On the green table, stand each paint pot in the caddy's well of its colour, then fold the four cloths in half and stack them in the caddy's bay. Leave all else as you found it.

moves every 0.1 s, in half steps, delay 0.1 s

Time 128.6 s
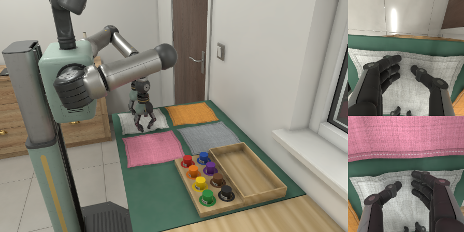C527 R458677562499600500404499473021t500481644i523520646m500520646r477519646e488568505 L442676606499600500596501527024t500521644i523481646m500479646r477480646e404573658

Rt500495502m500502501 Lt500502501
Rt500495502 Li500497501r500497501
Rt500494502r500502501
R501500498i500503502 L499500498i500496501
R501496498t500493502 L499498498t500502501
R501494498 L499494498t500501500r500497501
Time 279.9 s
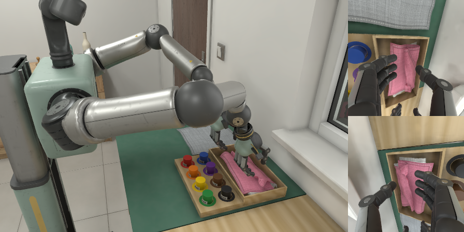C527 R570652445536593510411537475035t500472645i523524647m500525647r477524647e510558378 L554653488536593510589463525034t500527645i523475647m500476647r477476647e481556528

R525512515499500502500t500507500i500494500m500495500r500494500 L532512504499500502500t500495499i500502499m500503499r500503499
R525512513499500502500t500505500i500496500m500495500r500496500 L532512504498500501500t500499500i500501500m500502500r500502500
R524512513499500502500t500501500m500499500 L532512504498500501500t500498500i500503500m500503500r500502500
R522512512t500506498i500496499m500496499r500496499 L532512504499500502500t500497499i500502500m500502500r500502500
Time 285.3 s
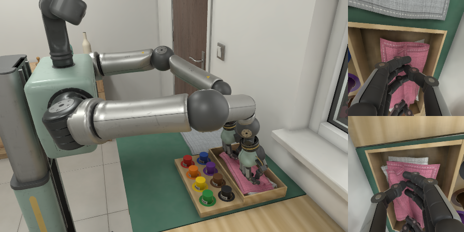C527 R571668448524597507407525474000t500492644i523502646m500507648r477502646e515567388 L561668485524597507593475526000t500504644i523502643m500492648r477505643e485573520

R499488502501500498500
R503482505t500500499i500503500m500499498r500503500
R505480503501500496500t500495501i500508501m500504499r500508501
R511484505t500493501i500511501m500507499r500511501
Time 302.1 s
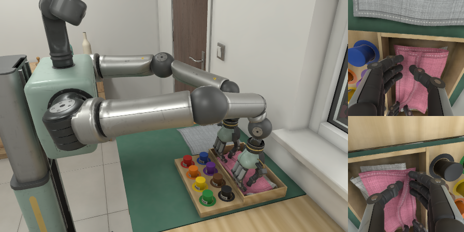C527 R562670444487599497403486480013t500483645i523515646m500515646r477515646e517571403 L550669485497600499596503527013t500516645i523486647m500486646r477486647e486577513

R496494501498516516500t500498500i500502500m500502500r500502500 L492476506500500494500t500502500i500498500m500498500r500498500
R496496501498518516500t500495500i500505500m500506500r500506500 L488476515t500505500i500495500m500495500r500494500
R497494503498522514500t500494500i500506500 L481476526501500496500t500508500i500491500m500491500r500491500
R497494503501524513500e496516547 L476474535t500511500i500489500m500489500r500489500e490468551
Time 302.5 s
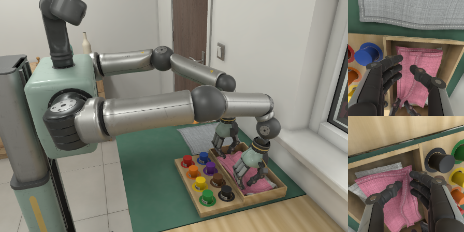C527 R562669444476597498403476492019t500481645i523518647m500518646r477518646e517573409 L549664488500600500596500527018t500518645i523483647m500483646r477483647e485573520

R495496505501526513500e495512540 L473472538501500498500t500510500i500490500m500490500r500490500e489464549
R495496503501526513500t500499500 L473472540501500498500e487468548
R493496502501526513500e496518532 L473474540501500498500e485470550
R495496503501526513500e496510524 L472476542501500498500
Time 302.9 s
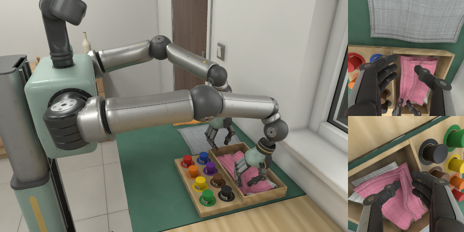C527 R562669445467594505406466511025t500477645i523521647m500520646r477520646e516576417 L544659496502600500596498527038t500528645i523473647m500473646r477473647e483565532

R496496501501526513500 L473474540501500498500
R494494500501526511500e500516508 L475476541501500498500
R493496502503526511500t500498500i500502500m500502500r500502500 L472482542t500502500i500499500m500499500r500499500
R492496500504528509500t500495500i500505500m500506500r500506500e504512486 L470488550t500505500i500495500m500495500r500495500
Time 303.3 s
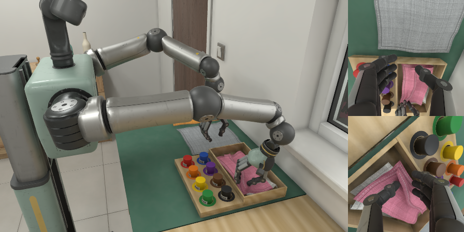C527 R561668446459590515415457530026t500477645i523521647m500521646r477521646e516579419 L538654506504600500596496527040t500530645i523472647m500472646r477472647e477559547

R492498500502528507500t500493500i500507500m500507500r500507500e507504473 L469494554499500502500t500509500i500492500m500492500r500492500
R494494500503526505500i500505500e506494462 L467500555t500509500i500491500m500491500r500491500
R493496502503526505500 L465500555501500504500
R493496502503526503500 L466500557
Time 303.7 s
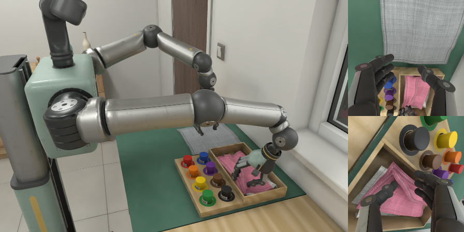C527 R561667446459588524424453544038t500471645i523527647m500527646r477527646e517578413 L532653517503600500596497527055t500537645i523464647m500464646r477464647e473558555

R492498500503526505500 L466500557499500504500
R492496500503526505500 L467500555
R491496502503524505500e501504457 L467500555499500502500t500502500i500498500m500499500r500499500
R489498501503518503500 L467504555t500502500m500498500r500498500
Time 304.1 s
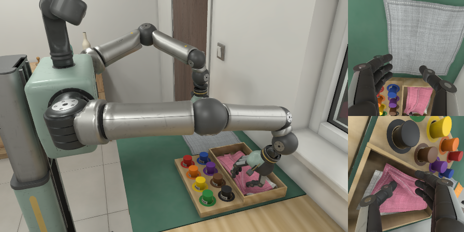C527 R560667447462586534437449558040t500470645i523528647m500528646r477528646e517579400 L524654531501600500596499527060t500539645i523462647m500462646r477462647e464558568

R487496503502512501500 L465508553t500502500i500498500
R485498500500510500500 L465512555499500502500
R485498500500508500500 L467512555
R485500500500506500500 L467512553e469502531
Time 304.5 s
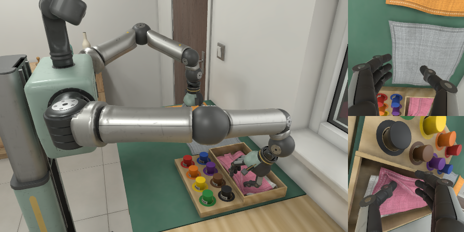C527 R558667447464585538442448563040t500470645i523528647m500528646r477528646e517580391 L517656543500600499596500527063t500541645i523460647m500461646r477461647e457559577

R487498501500506500500 L468512551
R489498501500506500500 L472508542
R492498500 L480506530
R494498500 L488502513
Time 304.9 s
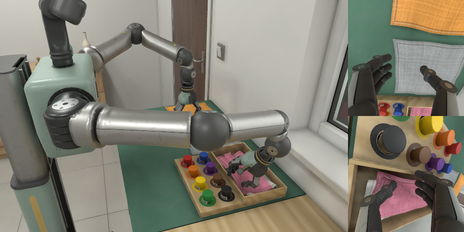C527 R556667448466585539445448565040t500470645i523528647m500528646r477528646e516580387 L512658551500600499596500527063t500541645i523460647m500461646r477461647e451560582

L495500503
hold
hold
hold
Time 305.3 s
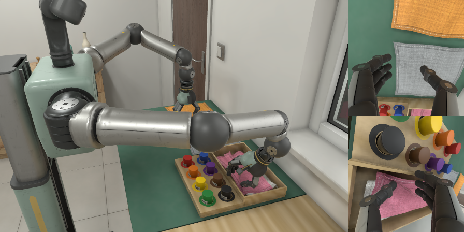C527 R556667448466585539445448565040t500470645i523528647m500528646r477528646e516580387 L511659552500600499596501527063t500541645i523460647m500461646r477461647e450560584

hold
L501498498
R497500497
L501498498
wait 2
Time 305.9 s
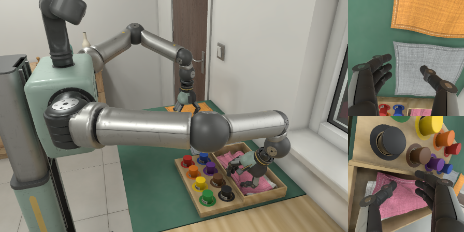C527 R556667448466585539445448565040t500470645i523528647m500528646r477528646e516581386 L511659552500600499596501527063t500541645i523460647m500461646r477461647e450560583

hold
R497498503
R495498509
R493498517
R492496521502502501500
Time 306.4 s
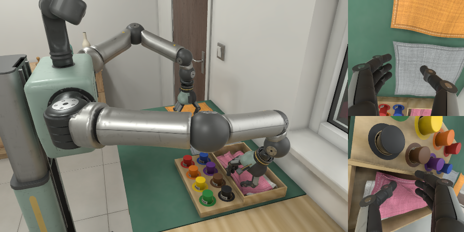C527 R556667448466585539445448565040t500470645i523528647m500528646r477528646e516581387 L511659552500600499596501527063t500541645i523460647m500461646r477461647e450560583

R494496521
R494498521
R492498521
R492498521
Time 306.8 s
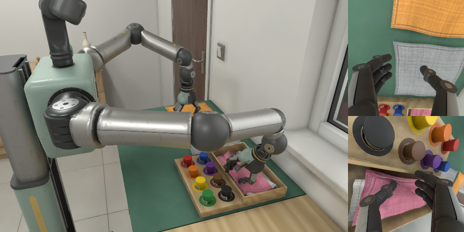C527 R555667453466585540445447565040t500470645i523528647m500528646r477528646e516581389 L511659552500600499596501527063t500541645i523460647m500461646r477461647e450560583

R494498521
R494498521
R494498521
R494498521501500498500
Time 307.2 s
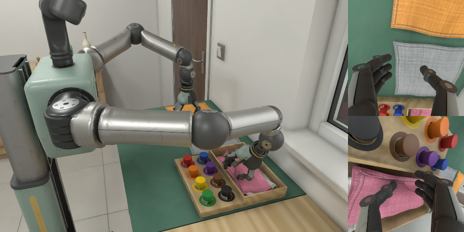C527 R554667459466585540445447565040t500470645i523528647m500528646r477528646e517582392 L511659552500600499596501527063t500541645i523460647m500461646r477461647e450560583

R492498521
R492498521
R494498521
R494498521
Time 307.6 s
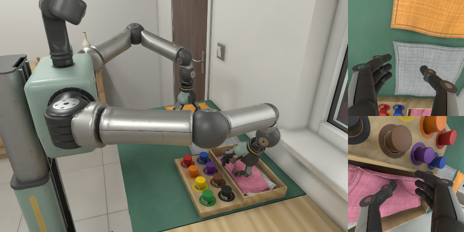C527 R554667464466585540445448565040t500470645i523528647m500528646r477528646e517582394 L511659552500600499596501527063t500541645i523460647m500461646r477461647e450560583

R494498521
R495496519
R494496521
R494498521
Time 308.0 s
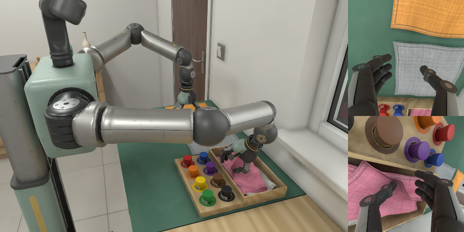C527 R553667468466585540445448565040t500470645i523528647m500528646r477528646e517583398 L511659552500600499596501527063t500541645i523460647m500461646r477461647e450560583

R495498519
R495498519
R493498517
R495498511
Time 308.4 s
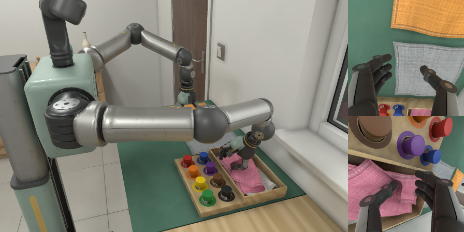C527 R553667473466585540445448565040t500470645i523528647m500528646r477528646e517583400 L511659552500600499596501527063t500541645i523460647m500461646r477461647e450560583

hold
hold
R496498499
hold
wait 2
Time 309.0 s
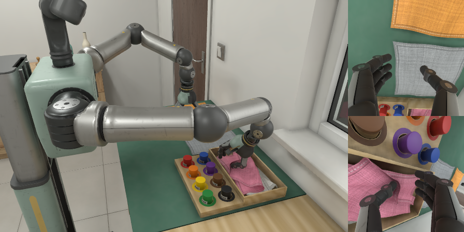C527 R552667474467585540445448565040t500470645i523528647m500528646r477528646e517583401 L511659552500600499596501527063t500541645i523460647m500461646r477461647e450560583

R497498495
R499498489
R500498484
R501500482
R501500480
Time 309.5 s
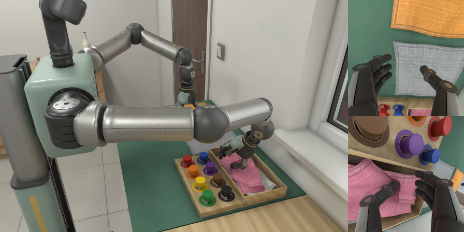C527 R553667472467585540445448565040t500470645i523528647m500528646r477528646e517583399 L511659552500600499596501527063t500541645i523460647m500461646r477461647e450560583

R499498479
R499498479
R501498480
R501500480
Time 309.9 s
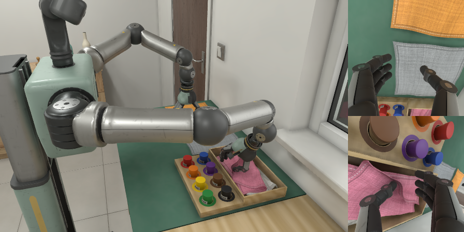C527 R553667468467585540445448565040t500470645i523528647m500528646r477528646e517583397 L511659552500600499596501527063t500541645i523460647m500461646r477461647e450560583

R499500479
R499500479499498502500
R501498480
R501498482500500500500
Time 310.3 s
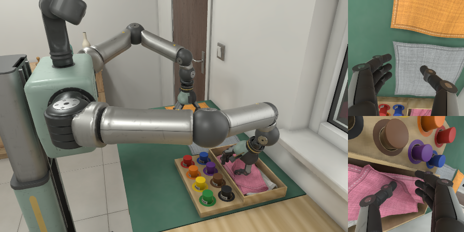C527 R554667464466585540445447565040t500470645i523528647m500528646r477528646e517583395 L511659552500600499596501527063t500541645i523460647m500461646r477461647e450560583

R499498481
R499500481
R500500484
R500498484
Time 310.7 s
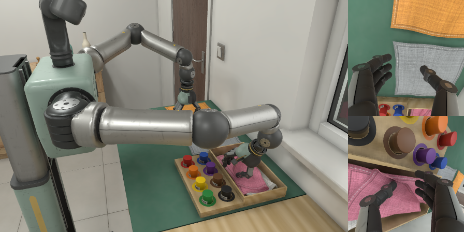C527 R555667460466585540445447565040t500470645i523528647m500528646r477528646e517582393 L511659552500600499596501527063t500541645i523460647m500461646r477461647e450560583

R502498484
R500500484
R500500485
R499498487
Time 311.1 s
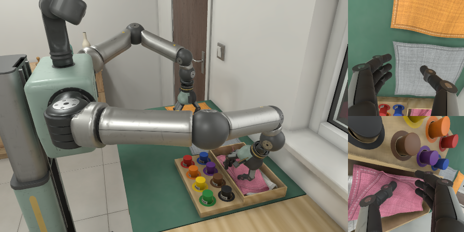C527 R555667457466585540445447565040t500470645i523528647m500528646r477528646e517582392 L511659552500600499596501527063t500541645i523460647m500461646r477461647e450560583

R501498490
hold
hold
hold
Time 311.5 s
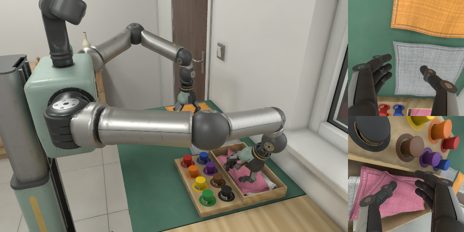C527 R556667455466585540445447565040t500470645i523528647m500528646r477528646e517582391 L511659552500600499596501527063t500541645i523460647m500461646r477461647e450560583

hold
R496498499
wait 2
R497498497
R498498493
R499498489
R499498487
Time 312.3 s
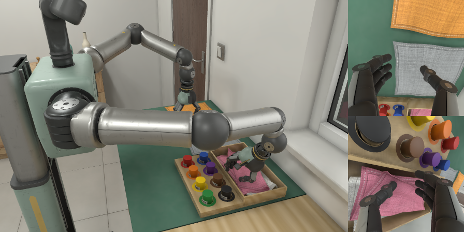C527 R556667454466585540445447565040t500470645i523528647m500528646r477528646e517582391 L511659552500600499596501527063t500541645i523460647m500461646r477461647e450560583

R501498488
R502500486
R500500485
R499498487
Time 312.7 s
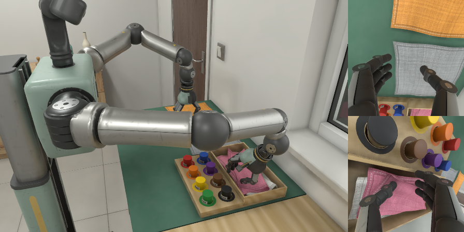C527 R557667452466585540445447565040t500470645i523528647m500528646r477528646e516582390 L511659552500600499596501527063t500541645i523460647m500461646r477461647e450560583

R499498487
R500498485
R500498485
R501498488
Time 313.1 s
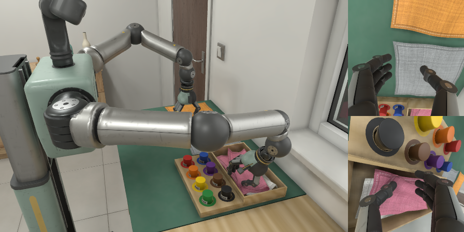C527 R557667449466585540445447565040t500470645i523528647m500528646r477528646e516582389 L511659552500600499596501527063t500541645i523460647m500461646r477461647e450560583

R501498488
R499498487
R499498489
R498498493
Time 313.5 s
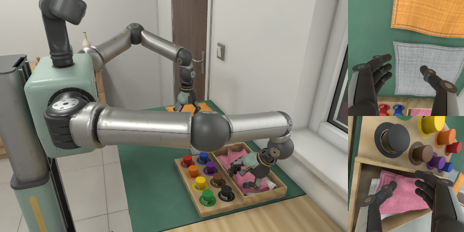C527 R558667446466585540445447565040t500470645i523528647m500528646r477528646e516581388 L511659552500600499596501527063t500541645i523460647m500461646r477461647e450560583

hold
R499500498
hold
hold
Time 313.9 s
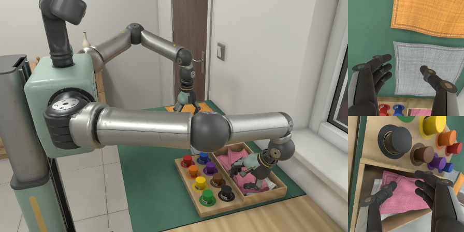C527 R558667445466585540445447565040t500470645i523528647m500528646r477528646e516581388 L511659552500600499596501527063t500541645i523460647m500461646r477461647e450560583

R496498501
hold
R496498499
hold
R496498499499500498500 L499498498
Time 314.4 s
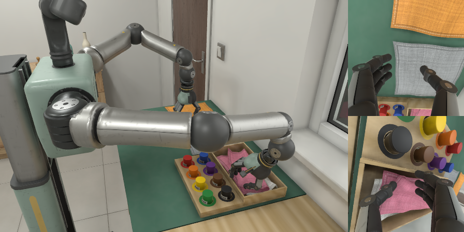C527 R558667445466585540445447565040t500470645i523528647m500528646r477528646e516581388 L511659552500600499596501527063t500541645i523460647m500461646r477461647e450560583

R496494499499498498500 L506498487
R498490499499496498500 L513496475t500498500i500502500m500502500r500502500
R498488499495494495500 L525494459t500499500i500501500m500501500r500501500
R498484501493494494500 L532492449t500494499i500503499m500503500r500503499
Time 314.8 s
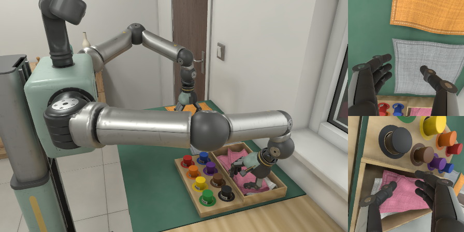C527 R558666445466586539443449564040t500470645i523528647m500528646r477528646e516580388 L513658549500600499596501527063t500541645i523461647m500461646r477461647e452560582

R498482501493494494500e500476516 L534492443502500499500t500499500i500501500m500501500r500501500
R498482501493492494500e501474519 L533492445t500498500i500501500r500501500
R498482499493490494500e503474519 L534492443t500493499i500504500m500504500r500504500
R498484501494488492500e501476521 L533492445t500499500i500501500m500501500r500501500
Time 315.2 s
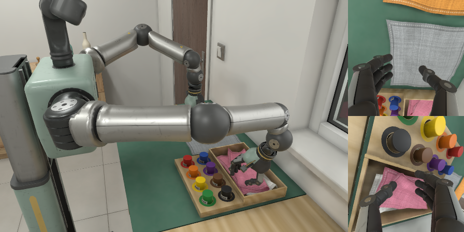C527 R559663445469590532437455563040t500470645i523528647m500528646r477528646e516574390 L522657536500600501596500527058t500538645i523462646m500462646r477463647e463560570

R499486504494482490500 L535496445501502498500t500496500i500504500m500504500r500504500
R499490504493476488500 L535498445t500497500i500505500m500505500r500505500
R501490504492474485500 L535498445499500496500
R500490506492474485500 L535498447i500501500m500501500r500501500e530502450
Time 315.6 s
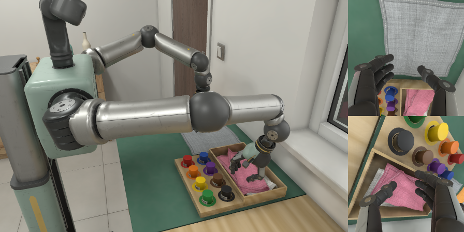C527 R559661446471593524426463556040t500470645i523528647m500528646r477528646e516570393 L529656526500600501597500526051t500534645i523466646m500466646r477466647e470560562

R498488506493474488500 L535498447501500496500t500492499i500503500m500503500r500504500
R501488504493474488500 L535498447t500499500i500501500m500501500r500501500
R501490504492474485500 L533500445501500496500t500495500i500504500m500504500r500504500
R500490506492474485500 L533498447t500502501i500501500m500501500r500499500
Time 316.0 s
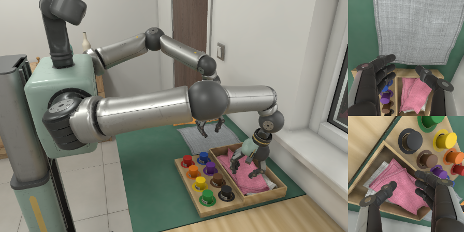C527 R560659447478597512412475540040t500470645i523528647m500528646r477528646e515564398 L539656512503600501596497526043t500530644i523469647m500469646r477470647e477561547

R498490506493474486500 L532498451r500499500
R498492506495474488500t500502500i500498500m500499500r500499500 L529500454501500496500t500500501i500501500m500501500r500501500
R499494504497472489500t500503499 L522502463t500497500
R497498503499470489500t500507498i500496499m500497499r500497499 L516502471t500494499i500503500m500503500r500504500
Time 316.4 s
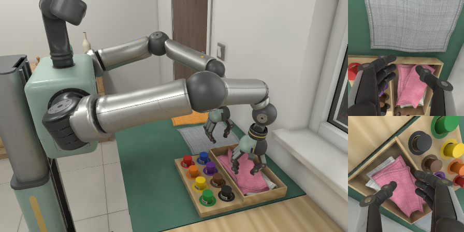C527 R561657448485599505404485525040t500470645i523528647m500528646r477528646e515561400 L545657503504600502596495526043t500531645i523471647m500470646r477470647e481563537

R497500503498472491500t500501500i500499500m500500501r500500501 L511504476499500498500t500499500i500501500m500500501r500501500
R499500504500472492500m500499501r500499501 L511504476t500501500m500501500
R498500506500470492500i500501500 L511504476501500498500
R497500503500470492500m500499500r500499500e502506501 L512504478501500496500t500502500
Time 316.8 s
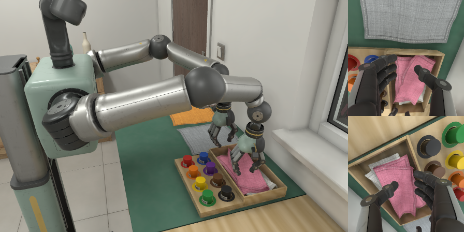C527 R561657448492600501400492503036t500473644i523525647m500527647r477527647e514558400 L549658496506600502596494526039t500528645i523472646m500471647r477472647e483565531

R497498503500472492500 L510504478
R498500501501472490500 L510504478
R497500503500476492500 L509502482501500498500
R497498503499484496500e501506502 L504500486
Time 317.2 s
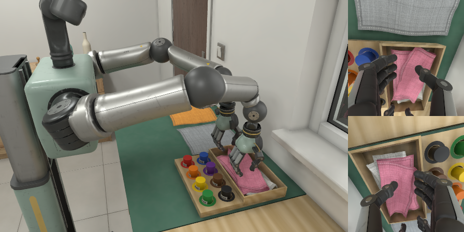C527 R561658449499600500402499478035t500473645i523526646m500526647r477526647e514557398 L552659491507600502596493526040t500529645i523472646m500472646r477472647e484567523

R499498504499492498500
R498498501 L498500499
hold
hold
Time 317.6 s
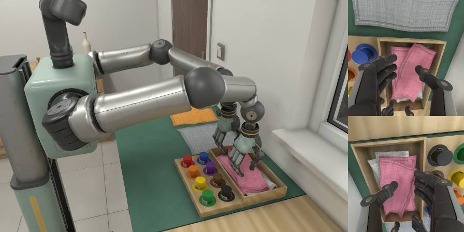C527 R562658449500600499404500473035t500473645i523526646m500526647r477526647e514558398 L553659489508600503596492526040t500529645i523472646m500472646r477472647e484567522

hold
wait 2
L495498505
hold
R498498501
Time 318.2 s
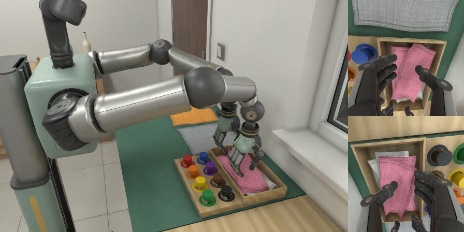C527 R562658449500600499404500473035t500473645i523526646m500526647r477526647e514558398 L553659489508600503596492526040t500529645i523472646m500472646r477472647e484567522

hold
hold
R497502503501500498500 L501502502
R497504505t500502500i500499500m500498500r500498500 L505504503501500498500t500499500i500502500m500501500r500502500
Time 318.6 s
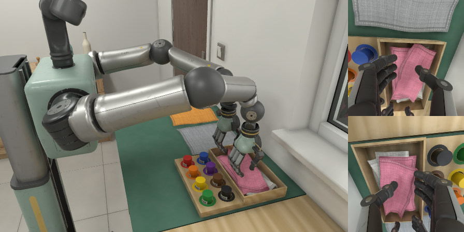C527 R562658449501600500404501473035t500473645i523526646m500526647r477526647e514558398 L553659490508600503596492526040t500529645i523472646m500472646r477472647e484568522

R498508508501500498500t500505500i500495500m500494500r500494500 L507508504t500495500i500505500m500505500r500505500
R497512510503500497500t500508500i500492500m500491500r500491500 L511510505501500496500t500492500i500508500m500508500r500508500
R497514512503500497500t500510500i500489500m500494500r500494500 L513512506t500489500i500510500m500511500r500511500
R497514510501500496500t500505500i500495500m500494500r500494500 L513512506501498496500t500497500i500501500m500501500r500501500
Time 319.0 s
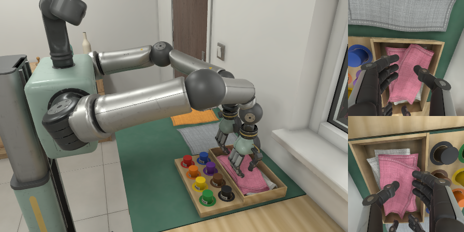C527 R562661451503600501404503473024t500478645i523521647m500520647r477520647e514559398 L556662490509600503596490526030t500525645i523478647m500477647r477477647e485569520

R499512510501500496500t500505500i500495500m500495500r500495500 L514512504499500496500t500495498i500503499m500502499r500503499
R499512512501500496500t500502499i500499499m500497499r500497499 L513510506499500496500t500499500i500501500m500501500r500501500
R497512512501500496500t500508497i500496498m500495498r500495498 L513510506501500496500t500496500i500504500m500504500r500505500
R497512512501500496500t500502500i500499500m500499500r500499500 L513512506501500496500t500497501i500504501
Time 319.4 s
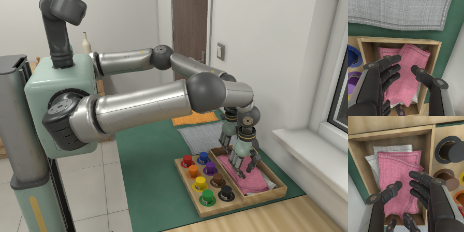C527 R562664453505600501404505473014t500483644i523515646m500515646r477515646e515561399 L560664491512599503596488526022t500520644i523481646m500481646r477481646e485572518

R497512510501500496500t500503499i500499500m500498500r500498500 L511512505501500496500t500496500i500504500m500504500r500504500
R498512508501500496500t500506498i500497500m500496499r500496499 L509510505501500496500t500497499i500502499m500502499
R498510506t500498501i500502501m500501500r500501500 L503508503t500491496i500505498m500505498r500505498
R497510503t500498502i500500501 L498508501t500499500i500501500m500502500r500501500
